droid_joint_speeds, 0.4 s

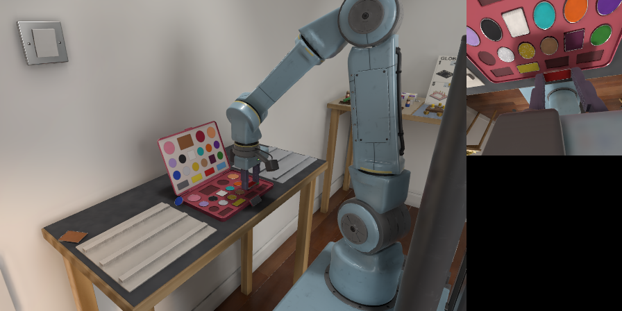R joints 21 4 28 133 -16 51 -5, 374 36 51, 0 1 -100, 2 -100 -1, 39. Torso joints 320. Camera -72 631 441, 59 -71 -38, -77 -63 -1

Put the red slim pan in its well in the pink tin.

[0.00, 0.04, -0.02, 0.03, -0.02, -0.07, 0.05, 0.49, 0.000]
